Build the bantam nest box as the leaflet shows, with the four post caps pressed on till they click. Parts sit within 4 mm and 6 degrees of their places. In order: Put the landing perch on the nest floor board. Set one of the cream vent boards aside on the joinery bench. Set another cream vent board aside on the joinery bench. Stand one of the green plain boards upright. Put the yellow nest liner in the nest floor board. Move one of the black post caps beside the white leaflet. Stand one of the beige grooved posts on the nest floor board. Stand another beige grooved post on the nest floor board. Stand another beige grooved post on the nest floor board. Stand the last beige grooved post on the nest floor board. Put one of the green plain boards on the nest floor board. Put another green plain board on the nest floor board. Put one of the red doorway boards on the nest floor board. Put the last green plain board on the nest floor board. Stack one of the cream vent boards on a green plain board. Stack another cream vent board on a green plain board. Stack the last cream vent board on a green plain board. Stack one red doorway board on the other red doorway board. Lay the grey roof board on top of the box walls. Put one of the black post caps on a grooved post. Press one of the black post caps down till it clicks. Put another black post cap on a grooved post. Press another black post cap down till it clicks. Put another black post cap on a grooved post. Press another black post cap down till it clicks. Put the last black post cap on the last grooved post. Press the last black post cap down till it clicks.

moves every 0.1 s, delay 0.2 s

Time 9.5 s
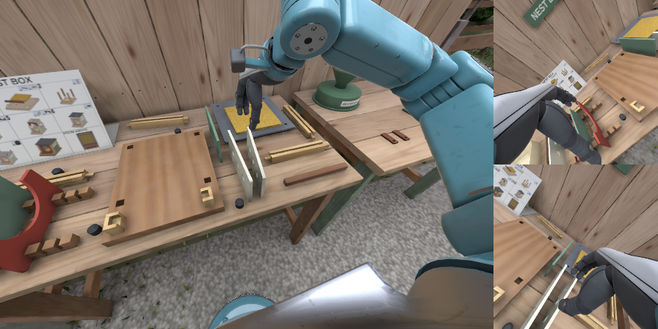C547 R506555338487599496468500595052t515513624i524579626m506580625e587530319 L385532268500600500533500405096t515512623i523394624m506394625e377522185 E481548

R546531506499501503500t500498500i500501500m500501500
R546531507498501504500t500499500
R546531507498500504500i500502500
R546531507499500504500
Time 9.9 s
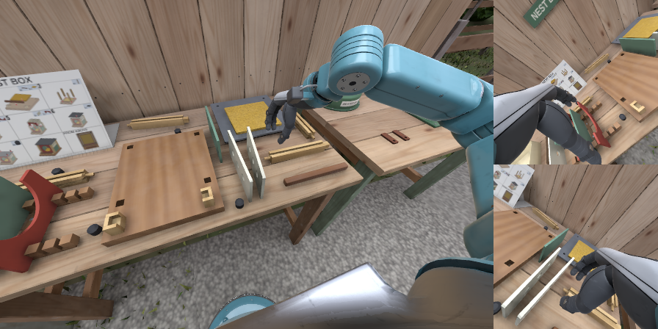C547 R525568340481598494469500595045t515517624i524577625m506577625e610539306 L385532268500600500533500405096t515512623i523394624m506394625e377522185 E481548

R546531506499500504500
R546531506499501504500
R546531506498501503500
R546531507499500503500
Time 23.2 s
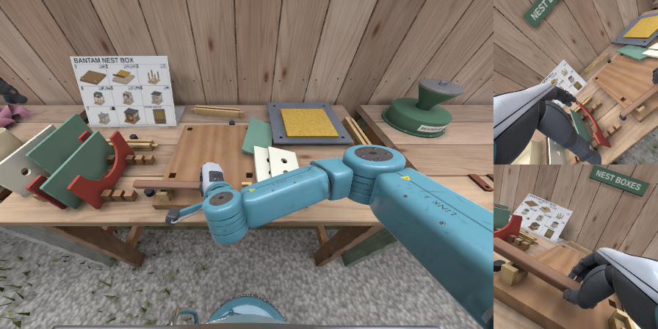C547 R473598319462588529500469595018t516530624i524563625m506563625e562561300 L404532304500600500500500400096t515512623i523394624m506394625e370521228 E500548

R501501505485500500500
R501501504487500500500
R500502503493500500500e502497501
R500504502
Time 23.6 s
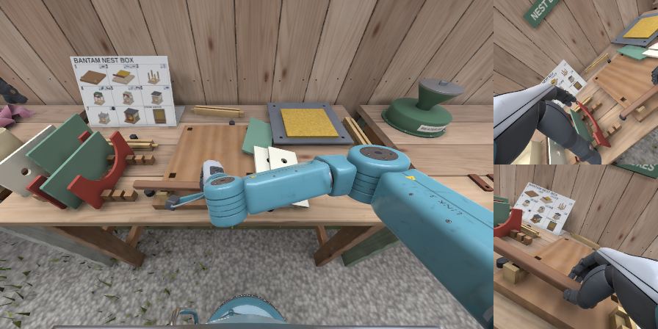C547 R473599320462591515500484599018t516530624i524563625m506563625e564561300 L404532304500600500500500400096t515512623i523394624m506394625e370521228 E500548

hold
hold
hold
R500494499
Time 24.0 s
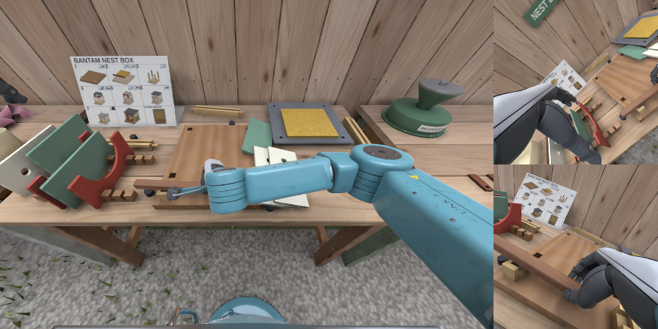C547 R473600320462592509500491600018t516530624i524563625m506563625e564561301 L404532304500600500500500400096t515512623i523394624m506394625e370521228 E500548

R500488499
R500486500t502526490i498486495m499489495
R500488501
R500493500
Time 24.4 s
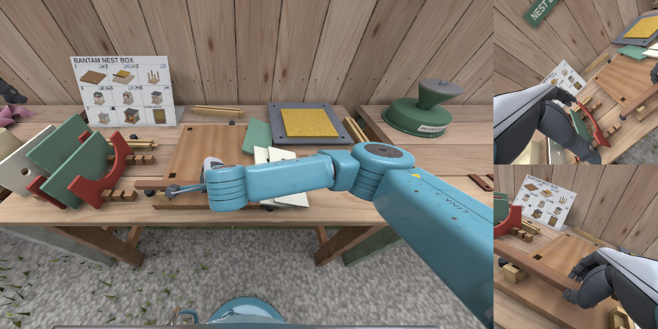C547 R473597320462592509500490600018t516530624i524563625m506563625e564560301 L404532304500600500500500400096t515512623i523394624m506394625e370521228 E500548

hold
hold
hold
R502505500499500501500
R505509500499499502500
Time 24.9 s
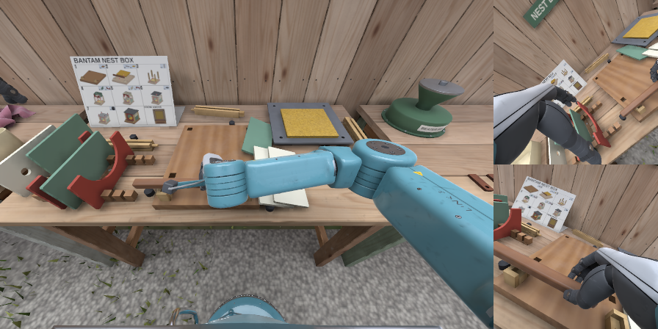C547 R473595320462592509500490600018t515530624i524563625m506563625e564558301 L404532304500600500500500400096t515512623i523394624m506394625e370521228 E500548

hold
R502502500
hold
hold
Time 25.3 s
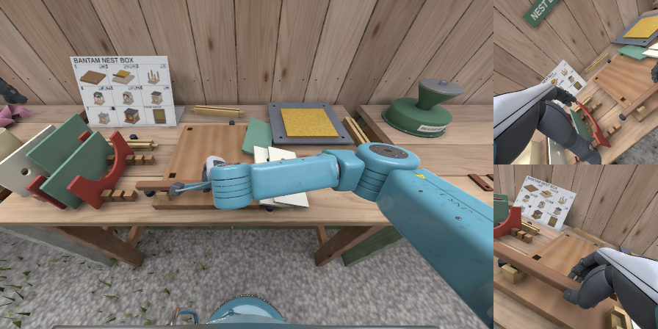C547 R475597320461592508500491600018t515530624i524563625m506563625e566560301 L404532304500600500500500400096t515512623i523394624m506394625e369521228 E500548

hold
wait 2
R500500501
hold
hold
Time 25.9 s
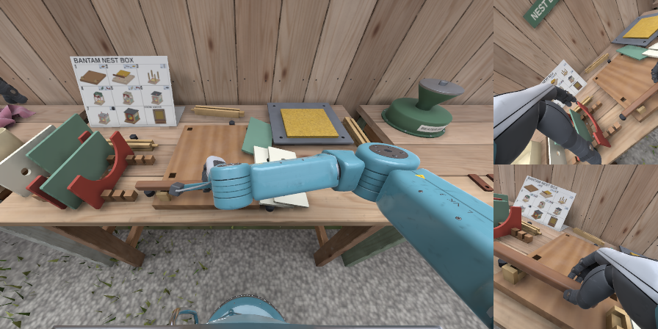C547 R475597320461592508500491600018t515530624i524563625m506563625e567560301 L404532304500600500500500400096t515512623i523394624m506394625e370521228 E500548

hold
R500499499504500500500
R500498499507500500500e498497501
R500497497511500500500
R501497497513500500500
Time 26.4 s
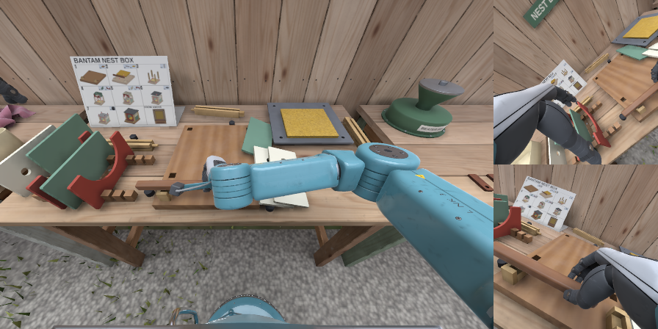C547 R475597320461591510500489599018t515530624i524563625m506563625e566560301 L404532304500600500500500400096t515512623i523394624m506394625e370521228 E500548

R501498497511500499500
R500499498508500499500
R500501499505500500500
R500504500
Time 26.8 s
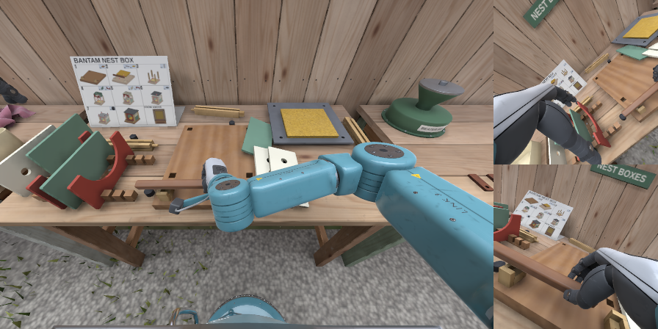C547 R475596320461589524500474596018t515530624i524563625m506563625e565560301 L404532304500600500500500400096t515512623i523394624m506394625e370521228 E500548

R500505500
R500504500
R499502500
R498501500
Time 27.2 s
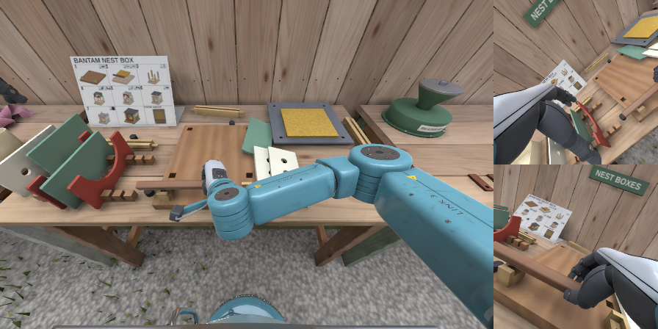C547 R475597320461588528500469595018t515530624i525563625m506563625e565561301 L404532304500600500500500400096t515512623i523394624m506394625e370521228 E500548

R498502500500499501500
R500503499500500503500
R501502498499500502500
R501501497497500501500e501498501
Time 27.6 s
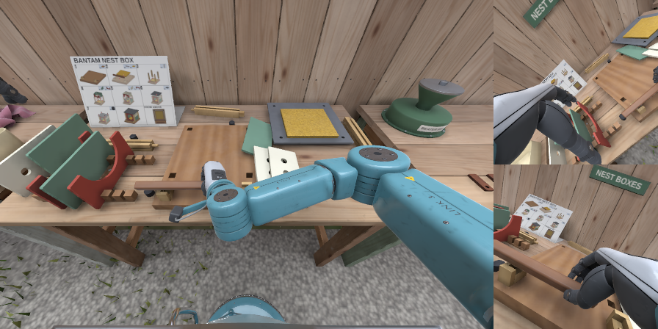C547 R474598320461588528499469595018t515530624i525563625m506563625e564562300 L404532304500600500500500400096t515512623i523394624m506394625e370521228 E500548

R500500501492500500500e503495502
R500501504487500500500
R500500505485500500500
R500501504487500500500
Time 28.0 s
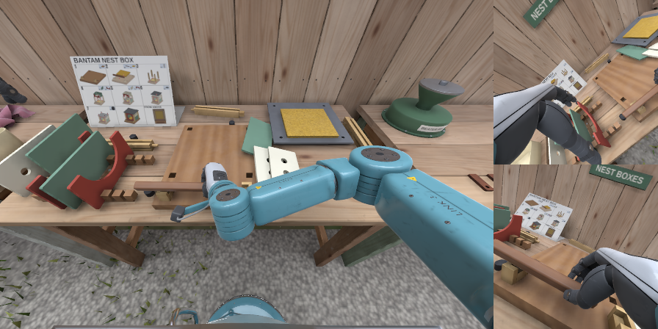C547 R474599319459588523500474597018t515530624i525563625m506563625e565561300 L404532304500600500500500400096t515512623i523394624m506394625e370521228 E500548

R500502502
R501504501498500500500i497485495m500488495
hold
hold
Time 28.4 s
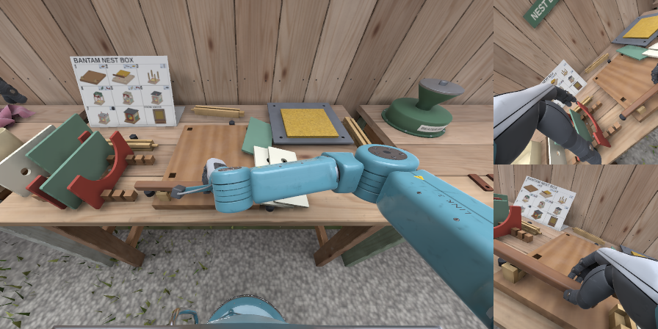C547 R474599320459591508500491600018t515530624i525563625m506563625e567561300 L404532304500600500500500400096t515512623i523394624m506394625e370521228 E500548

hold
R500495500
R500489500
R500488500e499491503
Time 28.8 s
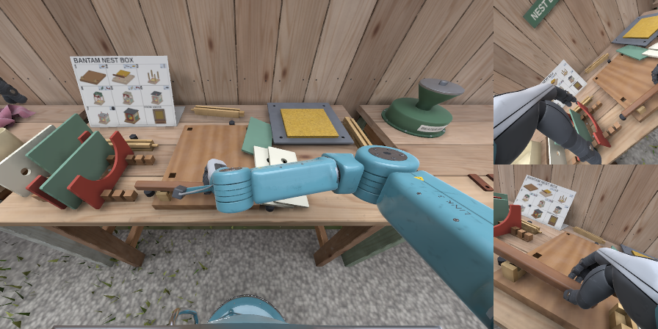C547 R475600320459591508500491600018t515530624i524563625m506563625e567561300 L404532304500600500500500400096t515512623i523394624m506394625e370521228 E500548

R500490500e499491503
Rt503525491i498486495m500489496
hold
hold
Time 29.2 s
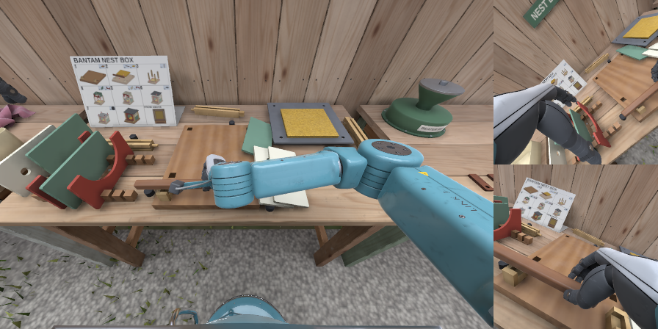C547 R475595320460591508500491600018t515530624i524563625m506563625e567558301 L404532304500600500500500400096t515512623i523394624m506394625e370521228 E500548

R500499500503500500500
R500499499508500500500t503524491
R499499497512500499500
R499500496513501499500t503523492m499489496
